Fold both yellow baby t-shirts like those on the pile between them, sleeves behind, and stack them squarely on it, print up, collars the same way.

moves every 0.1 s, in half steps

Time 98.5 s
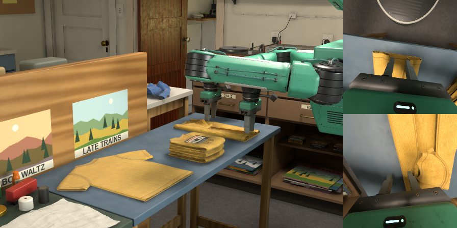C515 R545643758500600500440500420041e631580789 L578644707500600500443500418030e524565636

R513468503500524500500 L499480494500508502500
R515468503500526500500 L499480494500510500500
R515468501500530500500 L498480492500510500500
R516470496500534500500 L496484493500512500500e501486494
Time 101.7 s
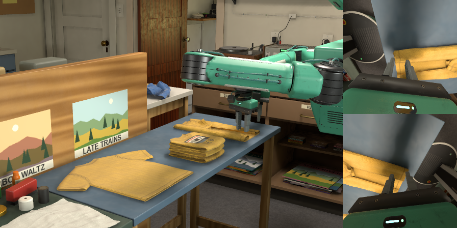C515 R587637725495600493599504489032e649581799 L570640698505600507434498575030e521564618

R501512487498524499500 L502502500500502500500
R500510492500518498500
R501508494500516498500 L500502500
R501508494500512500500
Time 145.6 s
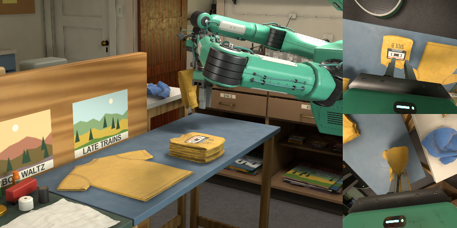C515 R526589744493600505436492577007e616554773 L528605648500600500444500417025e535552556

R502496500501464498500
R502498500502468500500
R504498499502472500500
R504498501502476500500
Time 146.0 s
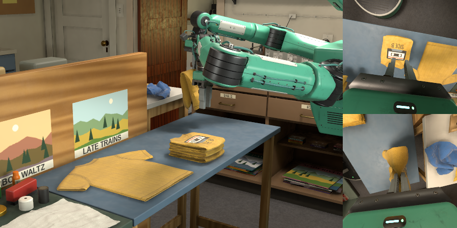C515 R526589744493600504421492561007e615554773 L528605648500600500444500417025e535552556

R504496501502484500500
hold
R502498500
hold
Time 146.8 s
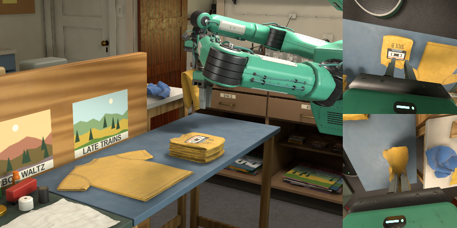C515 R526589744493600505415491553007e615554772 L528605648500600500444500417025e535552556

B498507500
B495517501
B492528501
B490539501
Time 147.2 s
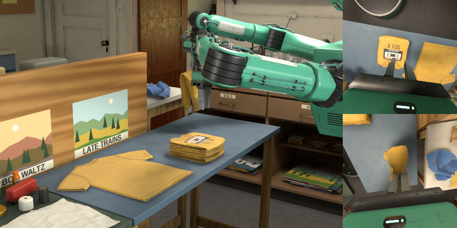C515 R524589738493600504415491553007e613554766 L527604642500600500444499417025e533552549

B488548501
B486554502
B484559502
B483562502
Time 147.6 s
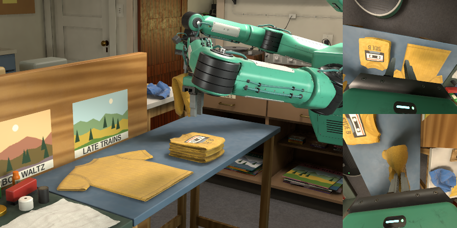C515 R515589714493600505415491552007e604554743 L518605618500600500445500417025e525552526

B483563502
B483561503
B484558502
B486552502
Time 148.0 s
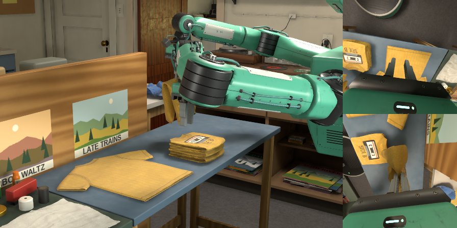C515 R506588687493600505415491552007e595554716 L509605591500600500445500416025e517552499

B489544502
B491534502
B493524501
B496513500
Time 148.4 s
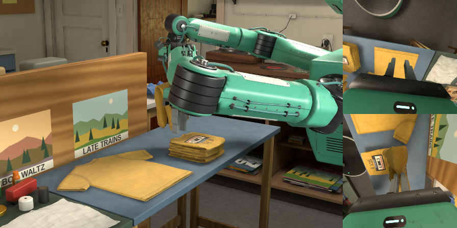C515 R500589672493600505415491551007e589554701 L504605576500600500446500416025e512552484

hold
hold
hold
hold
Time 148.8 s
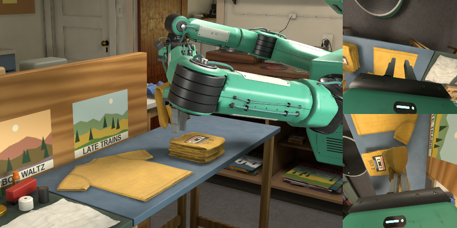C515 R500589671493600505415491551007e589554700 L504605575500600500446500416025e512552483

hold
R504498499
hold
R503498503
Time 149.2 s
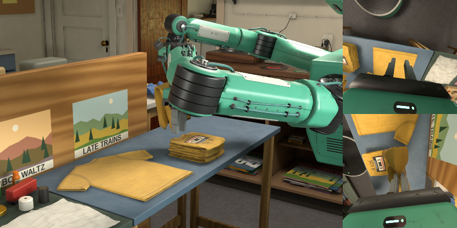C515 R500589670493600505415491551007e589554700 L504605574500600500446500416025e512552482

hold
hold
hold
hold
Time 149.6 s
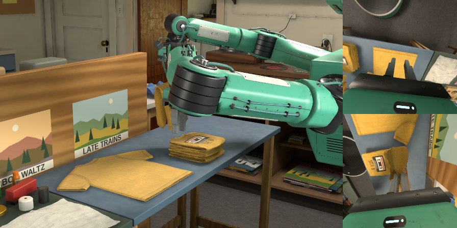C515 R500589670493600505415491551007e589554700 L504605574500600500446500416025e512552482

hold
hold
hold
hold
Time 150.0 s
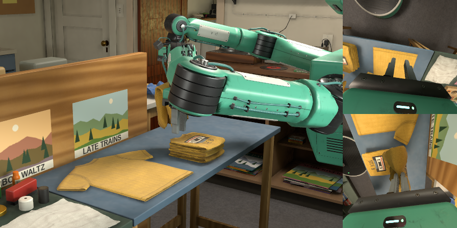C515 R500589670493600505415491551007e589554700 L504605574500600500446500416025e512552482

hold
hold
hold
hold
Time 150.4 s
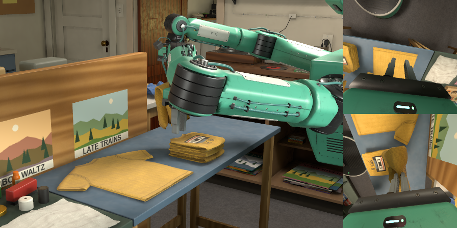C515 R500589670493600505415491551007e589554700 L504605574500600500446500416025e512552482

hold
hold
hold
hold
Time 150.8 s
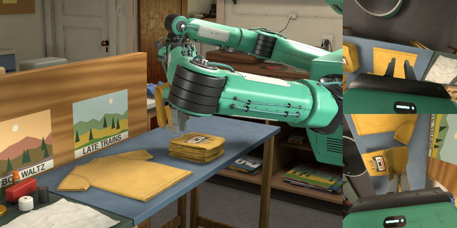C515 R500589670493600505415491551007e589554700 L504605574500600500446500416025e512552482

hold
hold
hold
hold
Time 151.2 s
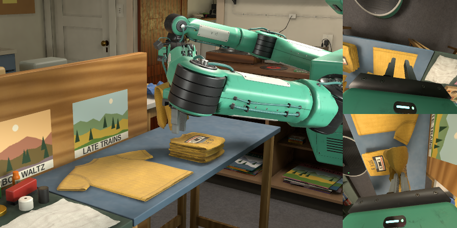C515 R500589670493600505415491551007e589554700 L504605574500600500446500416025e512552482

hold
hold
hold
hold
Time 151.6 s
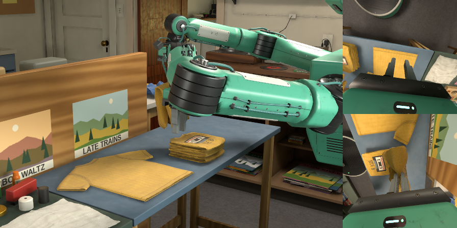C515 R500589670493600505415491551007e589554700 L504605574500600500446500416025e512552482

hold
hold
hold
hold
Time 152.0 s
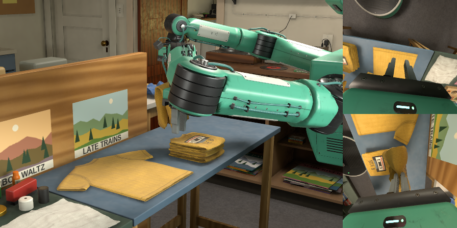C515 R500589670493600505415491551007e589554700 L504605574500600500446500416025e512552482

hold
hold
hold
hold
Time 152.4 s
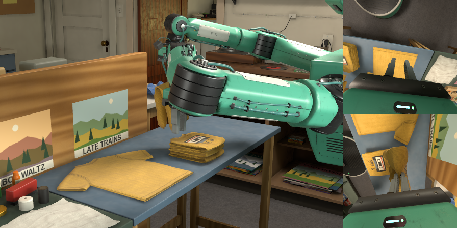C515 R500589670493600505415491551007e589554700 L504605574500600500446500416025e512552482

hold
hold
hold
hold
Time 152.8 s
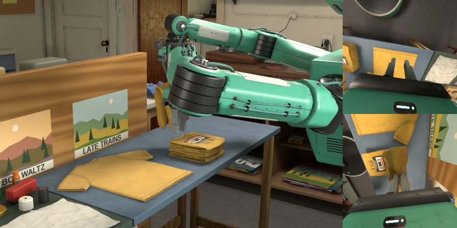C515 R500589670493600505415491551007e589554700 L504605574500600500446500416025e512552482

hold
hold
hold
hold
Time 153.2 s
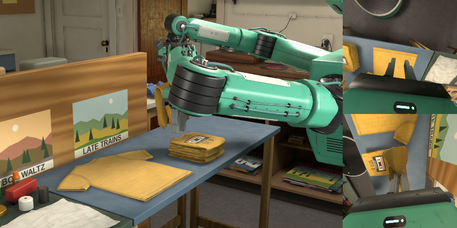C515 R500589670493600505415491551007e589554700 L504605574500600500446500416025e512552482

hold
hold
R499502504503500503500
R496504507506500507500
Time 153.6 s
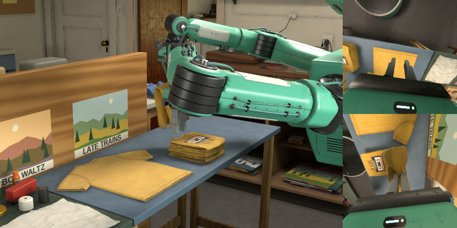C515 R500589671492600506415490551007e589554700 L504605574500600500446500416025e512552482

R492506510506500509500
R492506510507500511500
R492508510507500511500
R491508512507500511500
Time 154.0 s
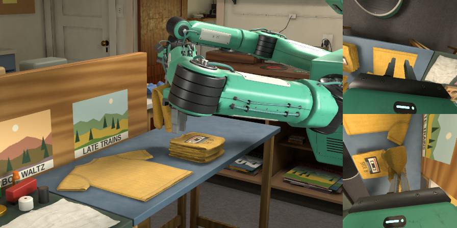C515 R497591673484598511416481551007e590554701 L504605574500600500446500416025e512552482

R492510510507500513500
R494512510509500512500 L502498501
R496512507509500512500
R497514507509500514500
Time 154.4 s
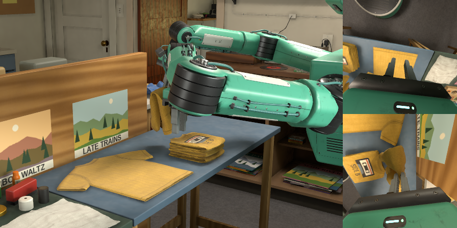C515 R495594675475595517418470549007e592556704 L504605574500600500446500416025e512552483

R501516506509500514500
R503518503509500514500
R504520499509500514500
R504524501510500516500
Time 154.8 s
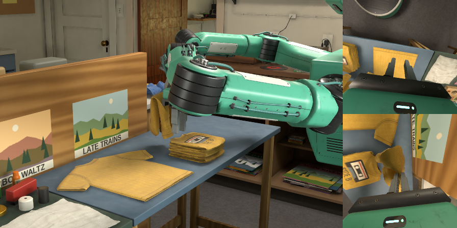C515 R495598675466591524422459547007e594557707 L504605574500600500446500416025e512552483

R506524501510498516500
R506526501509500514500
R506524501509500514500
R507522496509500514500
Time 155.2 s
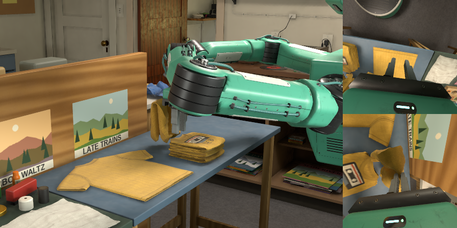C515 R496605675455584531427446542007e597560710 L504605574500600500446500416025e512552483

R515518492507500513500
R522516489507500513500
R531516483507500511500
R538514477507500511500
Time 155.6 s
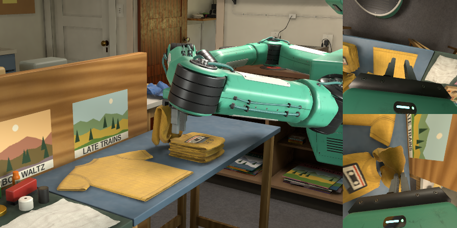C515 R501609672448578535433437539007e599562712 L504605574500600500446500416025e512552483

R541512474509500510500
R541514474506500509500
R540516476506500507500
R538518477506500507500
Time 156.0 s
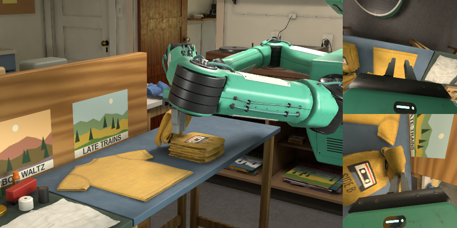C515 R508612667443573538437432536007e601564714 L504605574500600500446500416025e512552483

R536518477504500507500
R536520479503500505500
R536518479503500505500
R534518480503500505500
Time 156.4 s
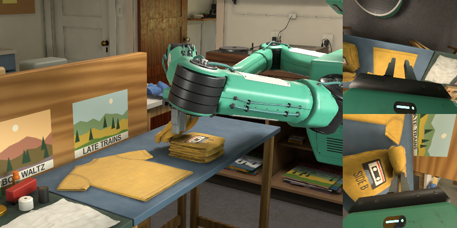C515 R517617661439568540440427534007e601566715 L504605574500600500446500416025e512552483

R532518480503500503500
R530518481503502503500
R528518481
R527518483502500501500
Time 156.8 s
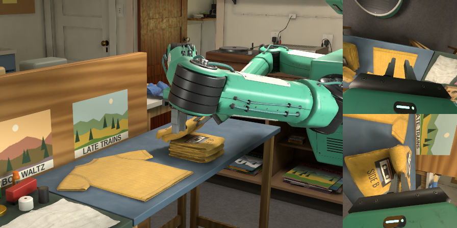C515 R523621657438567542442425533007e600569714 L504605574500600500446500416025e512552483

R525516486
R524514486502500501500
R522514487501500504500
R520514489
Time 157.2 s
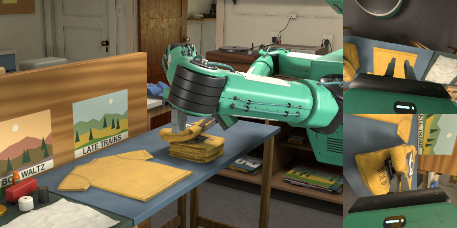C515 R527624654437565543443424532007e599571713 L504605574500600500446500416025e512552483

R520514489
R518512490
R516512490
R515512492502500501500
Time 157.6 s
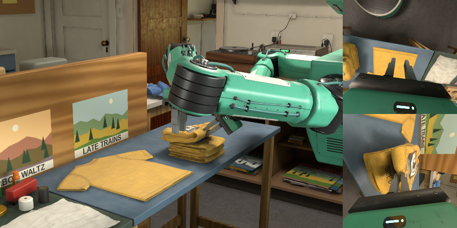C515 R531628652437565543444424532007e598574713 L504605574500600500446500416025e512552483

R515510492
R513508493500500500500
hold
hold
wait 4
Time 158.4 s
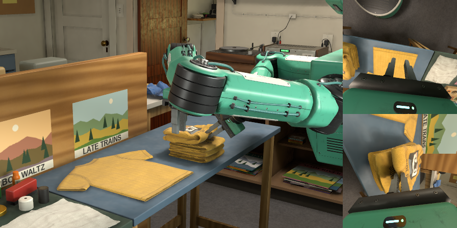C515 R532629651437564543444424531007e598575712 L504605574500600500446500416025e512552483

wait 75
R506500499
R510502498500500502500
R511502495
R513502495500500502500e498498499
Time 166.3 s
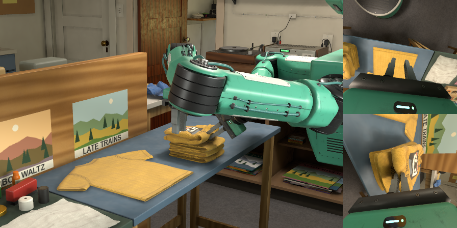C515 R533630650436564543444423531007e598576712 L504605574500600500446500416025e512552483

R513502495500500502500e495488495
R513502495502500501500e493484496
R513504495502500501500e493484496
R513504495500500502500e492484492
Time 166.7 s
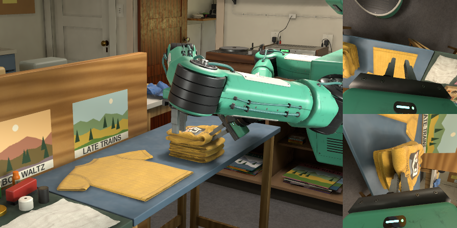C515 R536631649435562544445422530007e596573710 L504605574500600500446500416025e512552483

R512502497500500502500e494488493
R512500497500500502500
R508502498
hold
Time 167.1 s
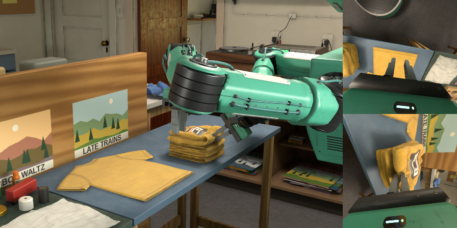C515 R537631648435561544446421530007e595571710 L504605574500600500446500416025e512551483

hold
hold
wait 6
R502496501500500500507
R502496501500500500512
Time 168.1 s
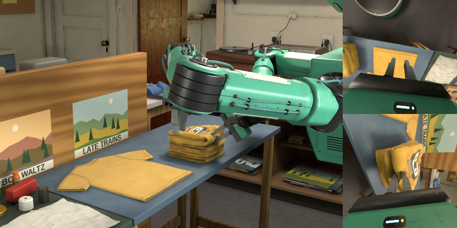C515 R537631648435561544446421530019e595571710 L504605574500600500446500416025e512551483

R504496499
R504498499500500500507
R504496499
R504496499500500498507
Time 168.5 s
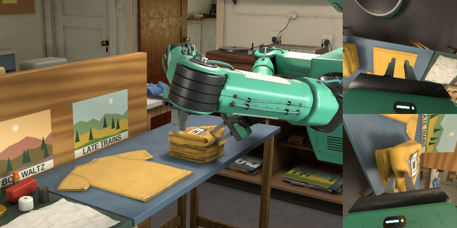C515 R537630648434561544446421530031e595571710 L504605574500600500446500416025e512551483

R507492496e497486497
R513492493497500497503e497478497
R516488490497500495500
R520486489494500493500
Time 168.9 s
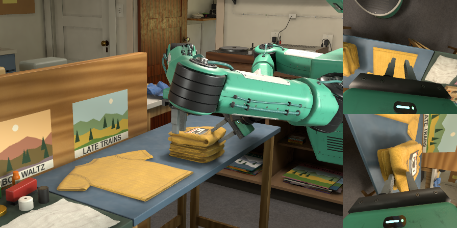C515 R540629646437564543444424531035e595568709 L504605574500600500446500416025e512551483

R524484488494500491500
R525482486493500489500
R523480484491500488500
R520478487491500486500
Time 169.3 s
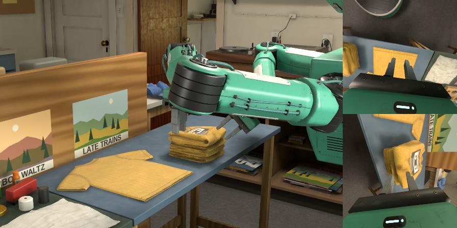C515 R545625643443572539437431536035e596566710 L504605574500600500446500416025e512551483

R515476492490500484500
R509476496490500484500
R508476498490498484500
R508476498492496485500
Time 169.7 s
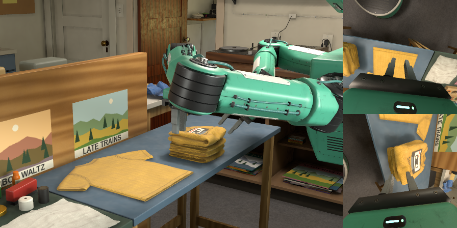C515 R546620642452581533429442540035e598563712 L504605574500600500446500416025e512551483

R506476499492496485500
R503478497492498485500
R504480499493498487500
R504482499495496489500
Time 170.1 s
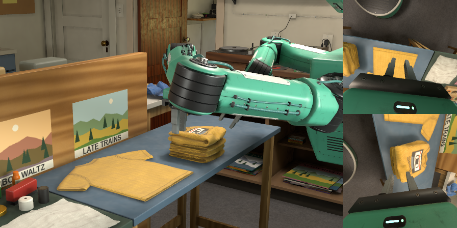C515 R547616642459587528423451541035e600561713 L504605574500600500446500416025e512551483

R502488501
hold
hold
hold
B501502500
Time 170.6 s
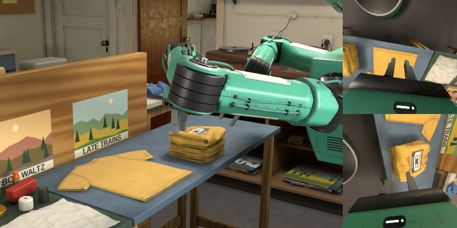C515 R547615642461588527421453540035e600560713 L504605574500600500446500416025e512551483

B503510500
B506521500
B508533499
B511543499
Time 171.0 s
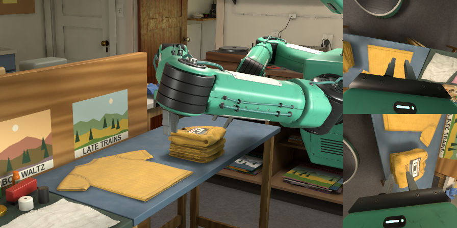C515 R539615635461588526421453540035e594560708 L496605567499600500446499416025e505551477

B514550499
B515556500
B516560500
B517563499
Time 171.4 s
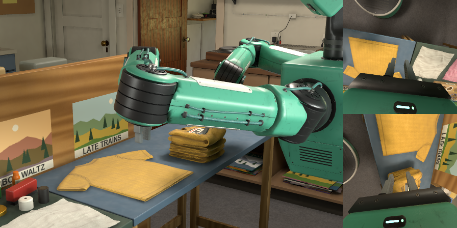C515 R519615618461588527421453540035e576560691 L476605550500600500445500416025e486551461

B517563499
B516560499
B515556500
R507498503498500500500 B513550500
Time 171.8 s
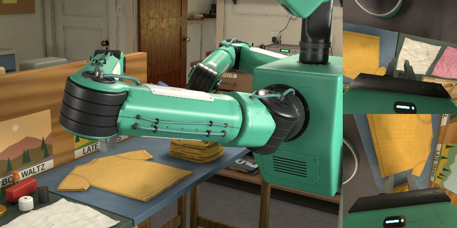C515 R499615600461588527421453540035e556560673 L456605533500600500445500416025e466551443

B511542499
B509532499
B506522500
B503511500
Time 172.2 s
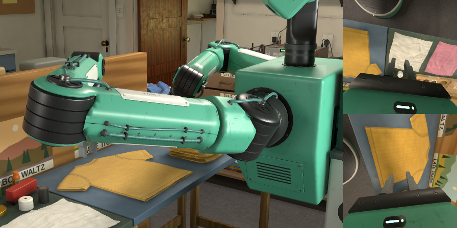C515 R490615592461588526421454541035e545560664 L446605524500600500445500416025e454551433

hold
hold
hold
hold
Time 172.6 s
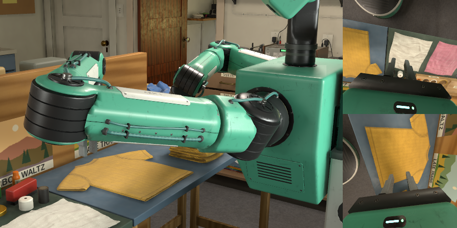C515 R490615592461588526422453541035e544560663 L447605525500600500445500416025e453551433

R494498508501494496500 L508500508
R488498519502486491500 L521498522500500500503
R486498528501482487500 L528498531
R486500530501480487500 L528500531
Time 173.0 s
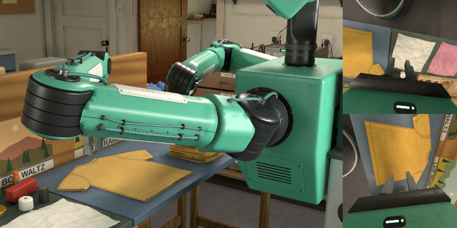C515 R487615596465591524415459532035e546560665 L450605529500600500445500416028e452550437

R482500529501480487500 L530502532
R482500531503478485503 L533502536
R481500535503476485500 L536504539502502500500
R482500537501474485500 L539506542e487480548
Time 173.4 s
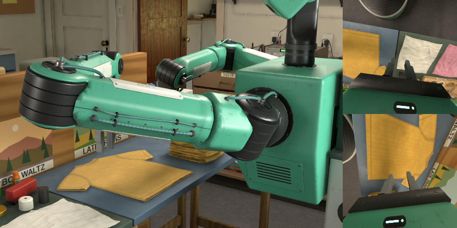C515 R483615602471593520407467518038e550560668 L456606536500600500445500417028e448548444

R482502537501472485500 L539506546
R480502539501472485500 L542506548
R480502539499472486500 L544510549
R483502541499470486500 L545510551
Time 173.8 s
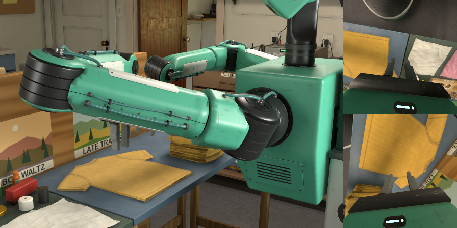C515 R478616612479597514402479495038e553561670 L465608548500600500445500417028e445544457

R485502542499470486500 L545512553
R485504542499470488500 L548512555e491488576
R485504542499468488500 L550514556e494488581
R488504544499468488500 L551516560e495492585
